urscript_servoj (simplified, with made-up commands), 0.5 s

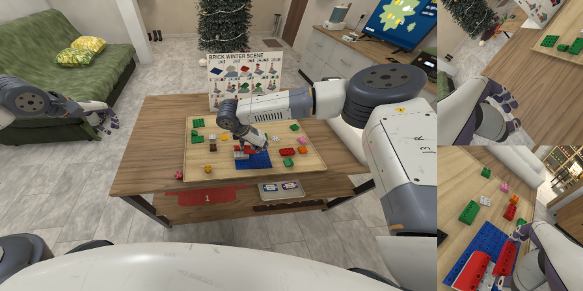R joints 98 12 -114 95 85 -102 162, 508 -95 881, 0 -1 -100, 14 -99 1, 57, tips 15 12 125, 24 83 125, 6 84 125, -10 43 55, -22 41 51. L joints 62 95 -59 116 84 -56 15, 469 430 990, 0 0 -100, -99 17 0, 16, tips 15 -31 124, 24 -62 126, 6 -62 125, -10 -40 66, -22 -39 60. Torso joints 659. Base. Head 5 51. Camera 125 7 1364, 62 5 -78, 9 -100 0
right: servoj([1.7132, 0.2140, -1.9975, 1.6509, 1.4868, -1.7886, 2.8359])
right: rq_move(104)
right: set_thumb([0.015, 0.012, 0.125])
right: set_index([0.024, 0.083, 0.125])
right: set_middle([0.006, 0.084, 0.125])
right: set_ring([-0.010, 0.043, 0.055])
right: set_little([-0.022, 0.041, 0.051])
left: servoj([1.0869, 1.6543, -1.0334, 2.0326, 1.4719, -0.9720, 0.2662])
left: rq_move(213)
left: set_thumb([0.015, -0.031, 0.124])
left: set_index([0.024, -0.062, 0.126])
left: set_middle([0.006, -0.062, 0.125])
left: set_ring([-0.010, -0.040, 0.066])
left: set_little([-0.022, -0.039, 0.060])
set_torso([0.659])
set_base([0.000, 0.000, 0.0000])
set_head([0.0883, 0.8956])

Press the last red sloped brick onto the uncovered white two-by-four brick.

right: servoj([1.6666, 0.1120, -2.0108, 1.5545, 1.4962, -1.7702, 2.8611])
right: rq_move(143)
right: set_thumb([0.019, 0.056, 0.111])
right: set_index([0.022, 0.059, 0.121])
right: set_middle([0.006, 0.061, 0.119])
right: set_ring([-0.010, 0.043, 0.056])
left: servoj([1.0861, 1.6564, -1.0349, 2.0323, 1.4740, -0.9676, 0.2643])
left: set_thumb([0.015, -0.032, 0.124])
left: set_middle([0.006, -0.063, 0.126])
left: set_little([-0.021, -0.039, 0.060])
set_base([0.000, 0.000, 0.0002])
